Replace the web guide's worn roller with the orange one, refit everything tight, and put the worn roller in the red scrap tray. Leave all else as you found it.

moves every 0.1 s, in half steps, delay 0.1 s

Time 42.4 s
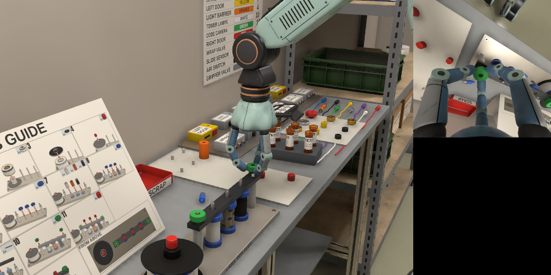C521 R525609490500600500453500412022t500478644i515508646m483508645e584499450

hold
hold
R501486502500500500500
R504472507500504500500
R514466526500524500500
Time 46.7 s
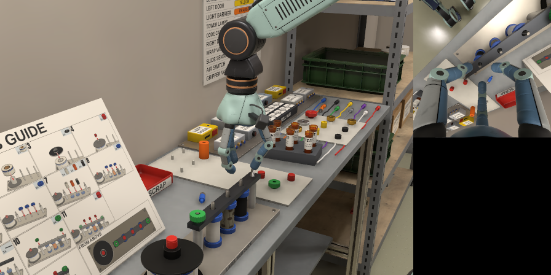C521 R514601472500600501401500514040t500471647i524514647m476514646e585498446

R438502397498498501500
R442504404
R450504413
R462506432
R472514456
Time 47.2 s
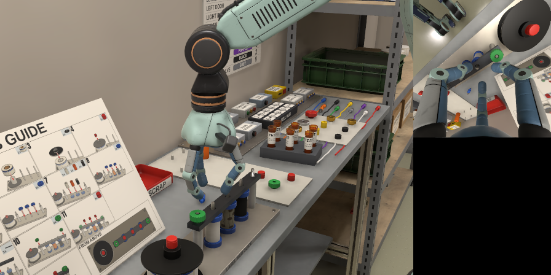C521 R499601447500600501401500513041t500471647i524514647m476514646e576500444

R485514478
R494508490
hold
hold
hold
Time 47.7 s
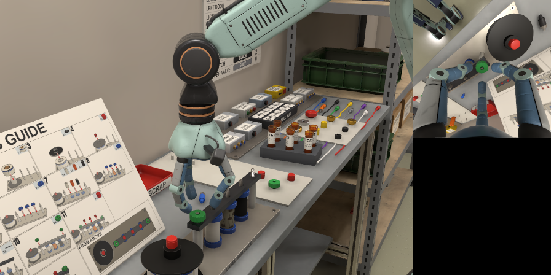C521 R496603442500600500401500513041t500471647i524514647m476514646e573501443

R499508502
R499518502
R498526501
R496526501
R496522501
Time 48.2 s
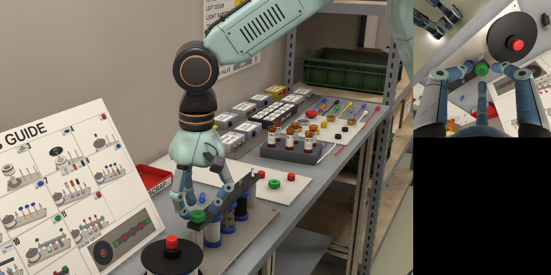C521 R496608442500600500401500513041t500471647i524514647m476514646e571502443

R493518504
R485510517
R478502527
R473500526
R467500516500500500500t500504499
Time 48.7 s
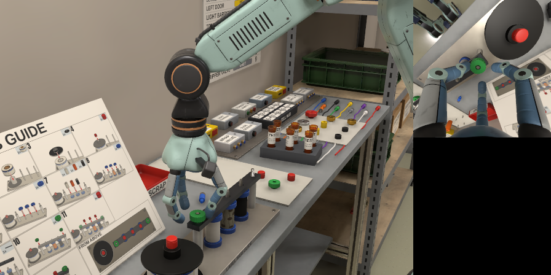C521 R492610446500600500401500513043t500467648i524514647m476514646e567504444

R461500500t500505498
R460500487t500507498
R471500468t500508498
R489500454
R513500460
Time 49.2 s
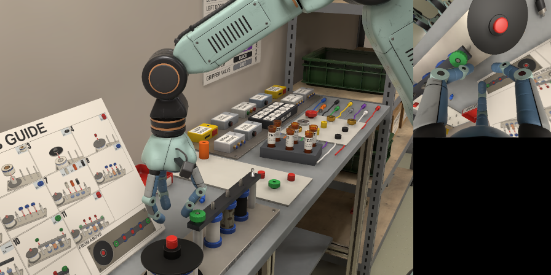C521 R484610444500600500401500512038t500475646i524514647m476514646e561508444

R528498472t500498500
R534500488t500496501
R537500501t500492502
R534500519t500489504
R526500534t500488504
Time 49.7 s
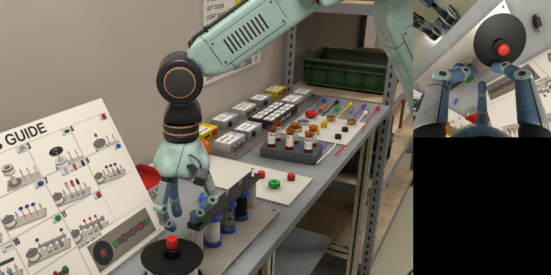C521 R491610438499600500401499513037t500476645i524514647m476514646e567504443

R513500547t500490503
R494500540
R479500525t500501500
R469500515
R464500503t500505499
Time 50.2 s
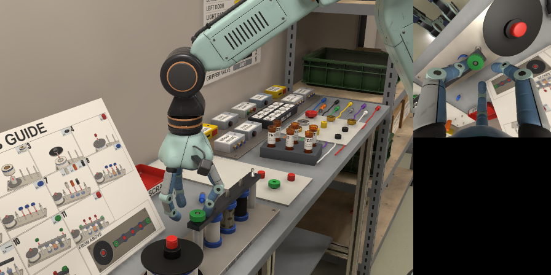C521 R490610447500600500401500513045t500464648i524514647m476514646e566505445

R462500488t500508498
R471502468t500509498
R486500451t500508498
R510500455t500502499
R528500470t500499500
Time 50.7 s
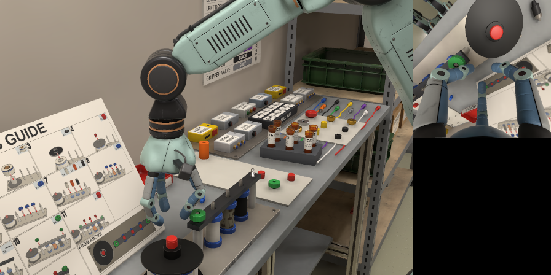C521 R484610441500600500401500512038t500475646i524514647m476514646e561508443

R536500489t500497501
R539500502t500494502
R535500517t500490504
R527500532t500488504
R513502547t500488503
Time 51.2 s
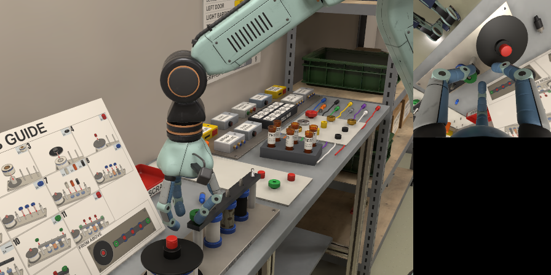C521 R493610440500600500401500514042t500470647i524514647m476514646e568504443

R495502544
R478500527t500501500
R469500515
R465500501t500505499
R462500488t500508498
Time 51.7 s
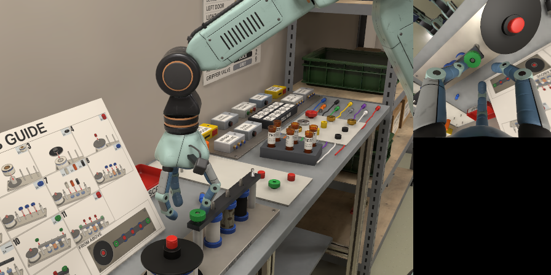C521 R488610448500600500401500513046t500463648i524514647m476514646e563506445

R471500468t500510498
R486500451t500508498
R512500455t500502500
R528500472
R536500489t500498501
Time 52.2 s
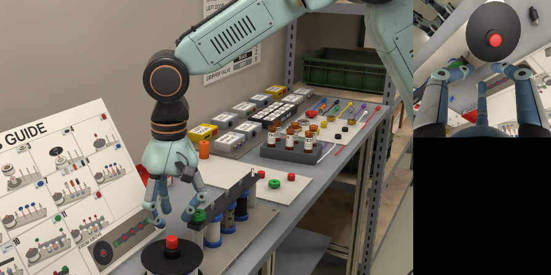C521 R486610440500600500401500513036t500477645i524514647m476514646e561507443

R539500502t500494502
R535500517t500489503
R527500530t500487503
R516500533t500489503
Rt500496501
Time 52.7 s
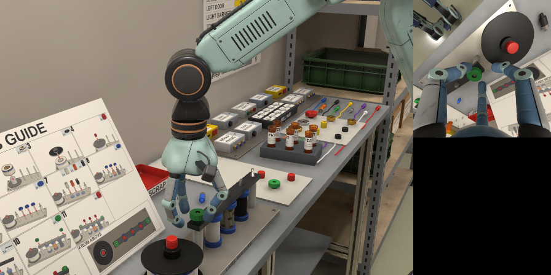C521 R493609442500600500401500513042t500469647i524514647m476514646e568504443

Rt500499500
Rt500502500
Rt500504499
Rt500504499
R498500508t500504499
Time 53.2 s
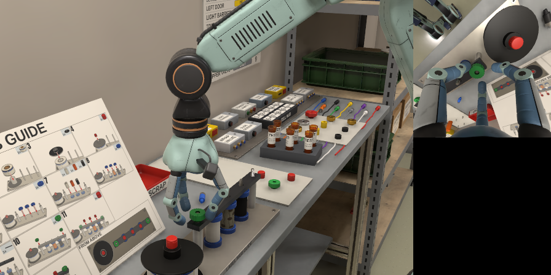C521 R493610443500600500401500513043t500468647i524514647m476514646e568504444

R493500521t500504499
R485500527t500505499
R473500524t500506498
R464500511t500507498
R458500493t500508498
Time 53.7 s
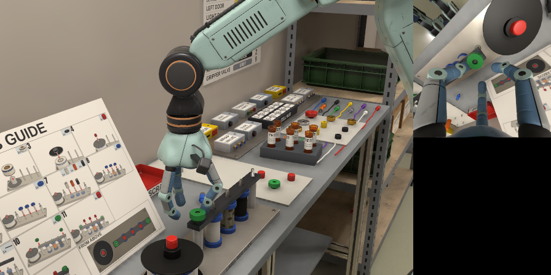C521 R490610448500600500401500513043t500468647i524514647m476514646e566505445

R465500476t500508498
R480500460t500506499
R500500459t500501500
R518500470t500498501
R531500483t500496501
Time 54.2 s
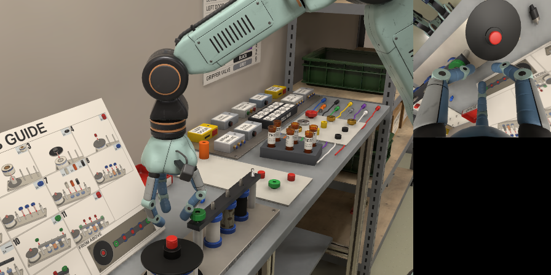C521 R485609440500600500401500513037t500477645i524514647m476514646e561507443

R536500495t500493502
R537500510t500490503
R532500527t500488503
R519500540t500489503
R500502541t500495501
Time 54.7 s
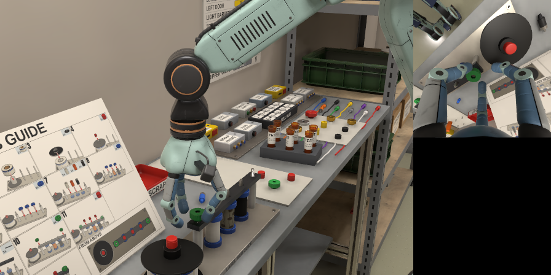C521 R493609442500600500401500513043t500467647i524514647m476514646e568504443

R486502531t500499500
R474500522t500501499
R466500510t500503499
R462500496t500506499
R464500478t500509498
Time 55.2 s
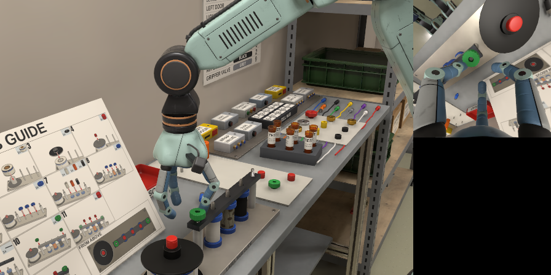C521 R487609448500600500401500512046t500462648i524514647m476514646e563506445

R476500459t500511498
R498500446t500508498
R521500460
R534500480t500499501
R536500495t500496502
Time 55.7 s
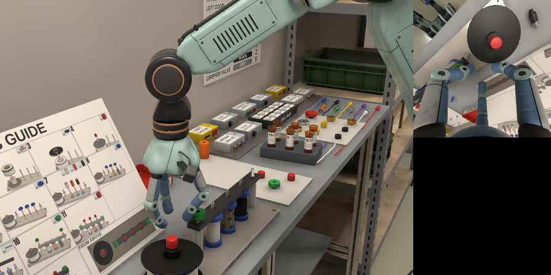C521 R486609439500600500401500513036t500479644i524514647m476514646e562507443

R534500511t500492503
R532500527t500489504
R520500540t500488503
R502500546t500494501
R485502535t500499500
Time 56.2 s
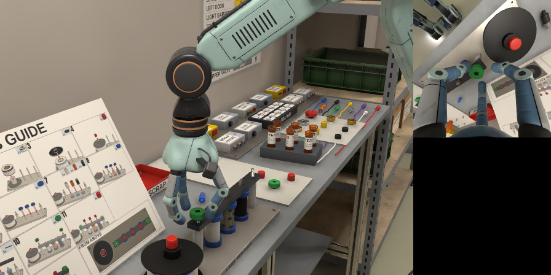C521 R493609445500600500401500513043t500467648i524514647m476514646e568504444

R472502520t500501500
R467500508t500503500
R462500496t500506499
R464500478t500509498
R478500457t500509498
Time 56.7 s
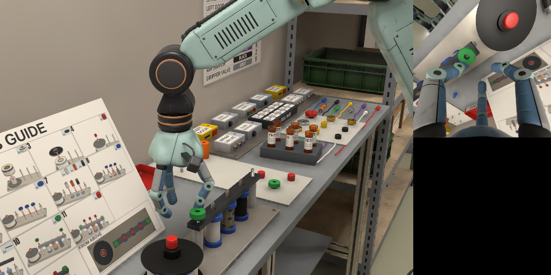C521 R485609447500600500401500512041t500470647i524514647m476514646e562507445

R501500451t500504499
R522500464
R533500484t500498500
R536500497
R534502511t500494502
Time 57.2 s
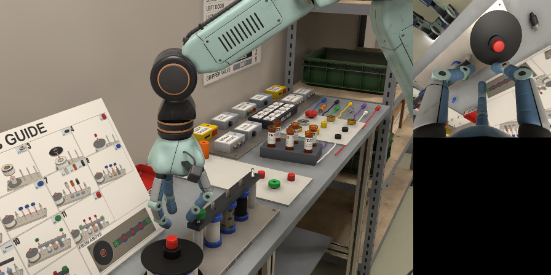C521 R488609439500600500401500513037t500477645i524514647m476514646e564506442

R529502524t500492502
R517500529t500495502
R506500516
Rt500501500
Rt500502499
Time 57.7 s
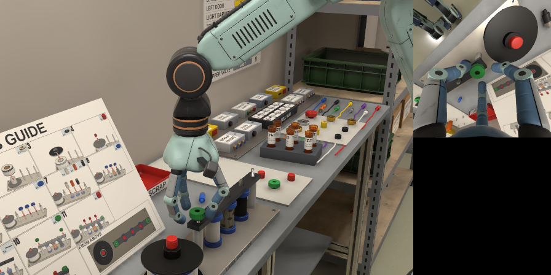C521 R494609443500600500401500513042t500469648i524514647m476514646e569503444

hold
Rt500502499
Rt500503499
R502500501
R511500499t500503500
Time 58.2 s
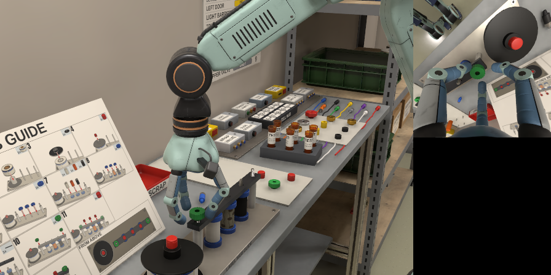C521 R494609442500600500401500513042t500470647i524514647m476514646e569503443

R517500498t500501500i496497500m504498500
R513500499t500499500
Rt500498500i496497500m504497500
Ri495497500m504497500
Ri495498500m504497500
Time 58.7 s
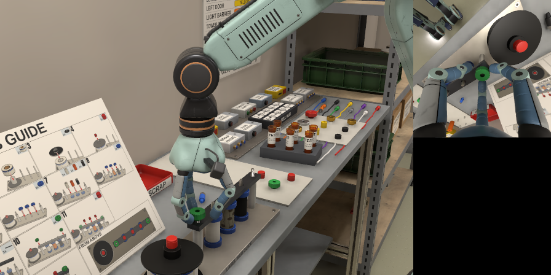C521 R496609442500600500401500513034t500470647i520511647m480511647e571502443

Ri495498500m504498500
Ri499500500m505498500
Rt500502499i496498498m503499498
Rt500508498i489494495m510495495
Rt500514495i482490490m517491490
Rt500516494i478488487m521488488
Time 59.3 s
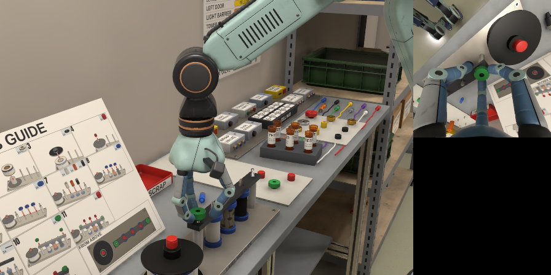C521 R496609442500600500401500513028t500473646i517510647m483509646e571502443

Rt500511496m520489488
R502500499500488500500t500509496
R502500499500446500500i478489487
R502500499500404500500
R502498501500388500500
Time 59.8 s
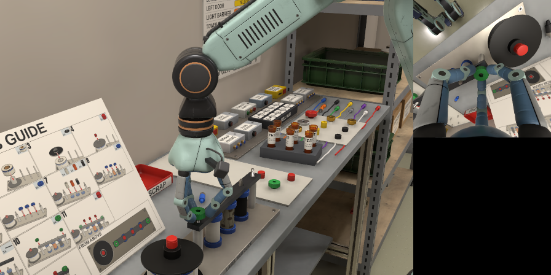C521 R496609442500600500400500495022t500478644i516508646m484508646e570503443

R504498501500384500500m520490488
R504496501500382500500
R502496501500394500500
R501496502500438500500
R501498502500478500500
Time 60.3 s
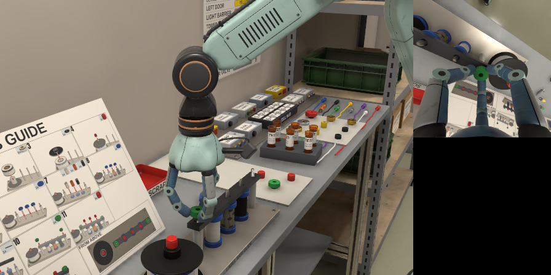C521 R496608442500600500460500408022t500478644i516508646m484508646e571502443

hold
hold
R503484505
R505468512
R513466537
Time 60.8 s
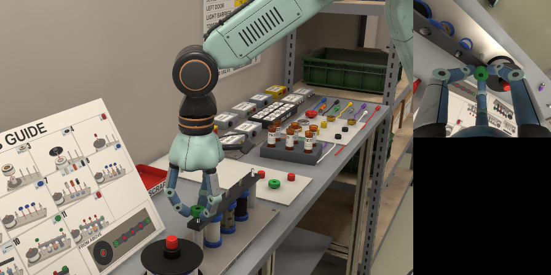C521 R496607442500600500464500407022t500478644i516508646m484508646e571502443

R520472565500502500500t500510496i479491488
R528482592500512500500
R536494609500528500500
R540500618500546500500
R540502618502560499500m521492489
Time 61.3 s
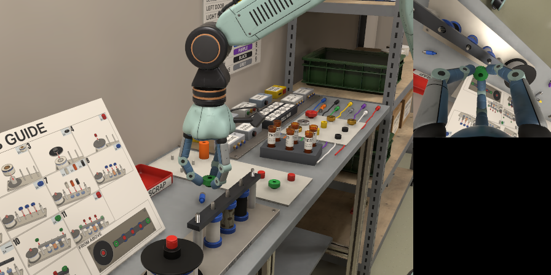C521 R504601465499600499450499413022t500477644i516508646m484508645e579500447

R538504617502566499500
R536508617502568499500
R538514617501568498500
R538522615501566498500
R537538613502568499500
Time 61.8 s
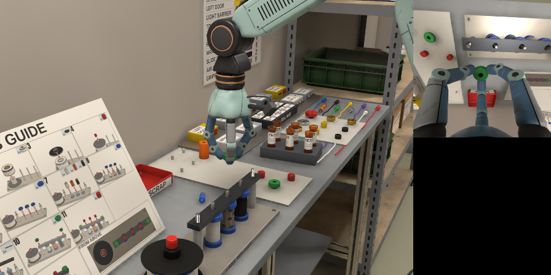C521 R514603497500600499409499458022t500477644i516508646m484508645e577502456

R532552606502568499500
R529572588502566499500
R521586570502560499500
R514584541502538501500
R506570518502514501500i478492488
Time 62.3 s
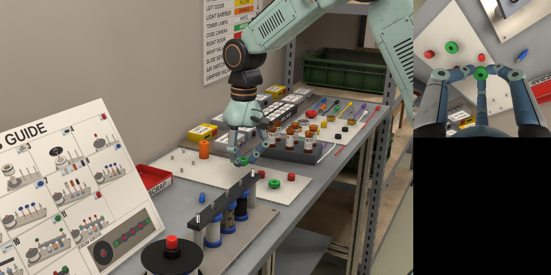C521 R521619519500600499401500512022t500477644i516508646m484508645e571509468

R501552504
R499534502
R500518500
hold
hold
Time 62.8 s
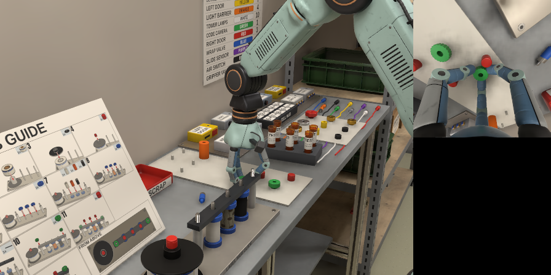C521 R522631522500600500402500518022t500478644i516508646m484508645e566513473

Rt500508497i483494491m516493492
Rt500503499i494498498m506498498
Rt500499500i501500500m499500500
R500500500t500497500i503501500m498502500
Rt500495500i504502499m496502499
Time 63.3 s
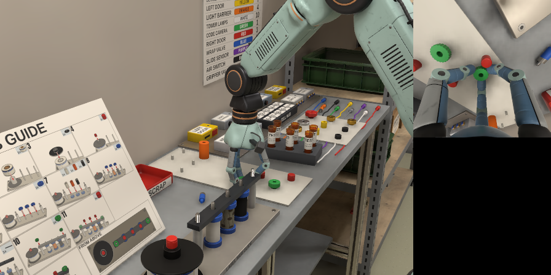C521 R522631522500600500402500518025t500477644i517508647m483509646e566513473

Rt500491502i509506500m491506500
Rt500495501i508506500
Rt500499502i505504501m495504501
R500498500t500501501
R500486500i500501500
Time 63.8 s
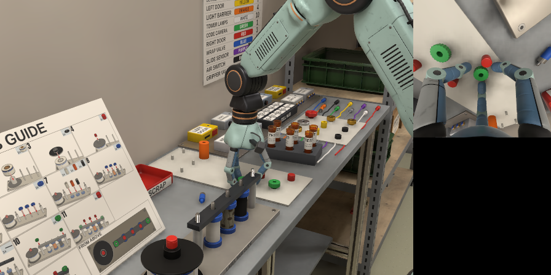C521 R522631522500600500402500518043t500470646i526514646m474514646e566513473

R500470500t500495500i504503500m496503500
R499448496500506500500
R496430491500510500500m496502500
R492414475500516500500
R487408453500520500500
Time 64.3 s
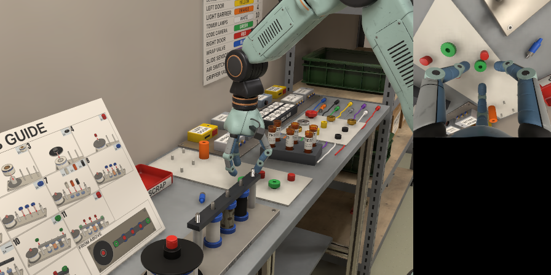C521 R521620521500600500402500521052t500466647i529517647m471517647e570509469

R482420427498520499500
R475438407499522498500
R471464395499522498500
R469484389498522499500
R468496386498520499500
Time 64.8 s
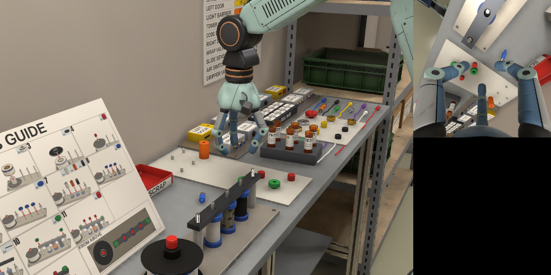C521 R515601497500600501410500543053t500465646i530517647m470517647e580500452

R471500389498514499500
R473506398
R477510413
R484518442
R492522469
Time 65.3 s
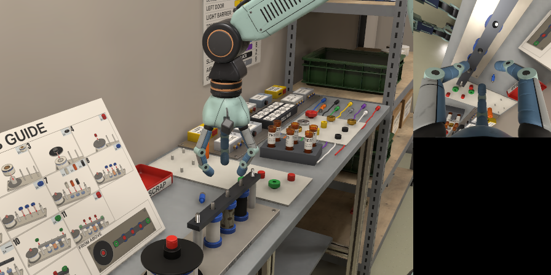C521 R509602472500600501413500550053t500465646i530517647m470517647e581499447

R497518487
hold
hold
hold
R498510499500502500500
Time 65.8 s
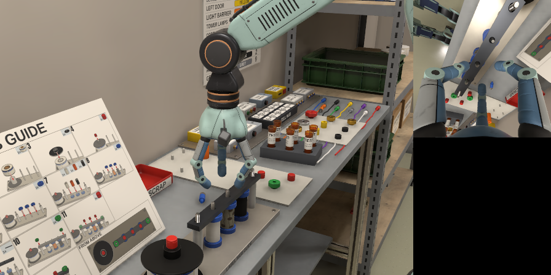C521 R508605468500600500413500550053t500465646i530517647m470517647e580499447

R498522499
R500530500
R500534500
R502530501
R500520500
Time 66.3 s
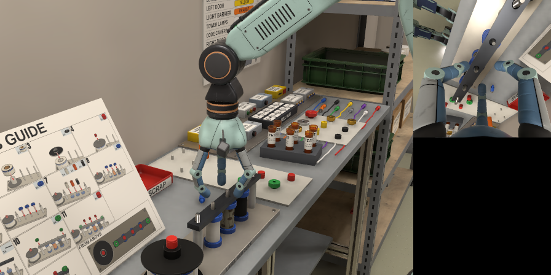C521 R508612468500600500414500551053t500465646i530517647m470517647e576501449

R500510500
R500504500
hold
Rt500505500i495497500m504498500
hold
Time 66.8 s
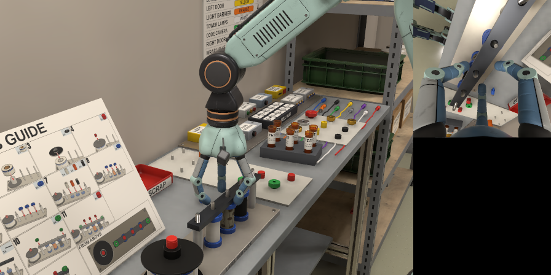C521 R508614468500600500414500551052t500466646i529517647m470517647e575501449

Rt500505500i495497500m504498500
Rt500499500i495497500m504498500
Rt500499500i495497500m504498500
Ri495497500m504498500
Ri495497500m504498500
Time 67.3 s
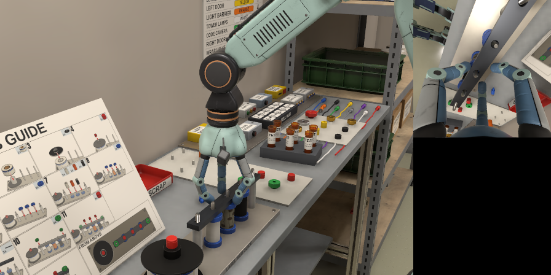C521 R508614468500600500414500551040t500467647i521512647m477514647e575501449

Ri495497500m504497500
Ri495497500m504497500
Ri495497500m504497500
Ri495497500m504498500
Ri495497500m505498500
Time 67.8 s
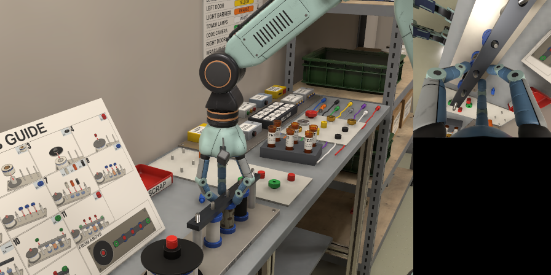C521 R508614468500600500414500551030t500467647i514508647m482510647e575501449

Ri495497500m505498500
Ri494497499m505497500
Ri494496499m505497500
Ri498498499m505497500
Rm505497500
